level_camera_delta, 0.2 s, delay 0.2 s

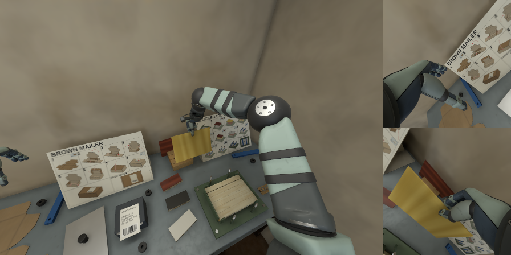R 3 434 517, 10 96 -25, -39 27 88, 0, tips 13 34 104, 20 45 105, 6 45 105, -9 36 47. L -573 359 247, 0 100 0, 38 0 -93, 81, tips 13 10 103, 18 -89 104, 3 -89 105, -11 -90 102. Base. Head -22 37. Camera 717, 0 60 80, 100 0 0

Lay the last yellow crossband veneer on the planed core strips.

R569536438479501490500t502516494i497492496m499493497r500500500 L499500500500500500500 B500500500
